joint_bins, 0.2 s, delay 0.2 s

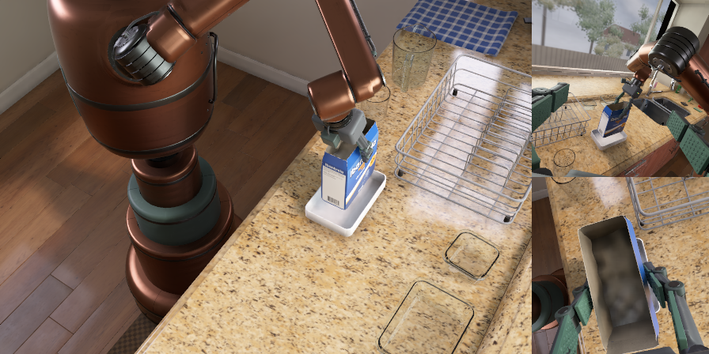R joints 124 12 129 108 -96 -83 47, 472 -420 199, 27 28 -92, 71 -70 0, 70. L joints 49 38 -1 105 -68 70 -27, 497 50 496, 8 -99 -7, -100 -8 3, 138. Torso joints 480. Camera 171 -1299 1235, 7 63 -77, 98 -19 -6

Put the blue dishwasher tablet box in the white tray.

118 124 126 129 138 125 123 107 128 128 128 129 128 128 128 255 128
